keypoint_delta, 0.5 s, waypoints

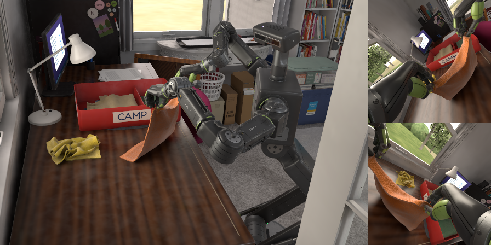R 17 652 1624, -33 94 4, -93 -34 14, 2, tips 18 42 122, 21 60 125, 4 57 125, -13 54 122, -27 55 109. L -77 651 1412, -21 94 28, 53 34 -78, 0, tips 15 -43 121, 21 -59 125, 4 -58 124, -12 -54 122, -28 -56 109. Base. Camera 956, 2 45 89, 100 -5 0

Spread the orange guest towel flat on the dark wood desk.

R472401522468488487477487480t499510496i500490497m500497499r500500500l500500500 L506400500468489514470488503t502493497i499508497m500503499r500500500l500500500 B500500500
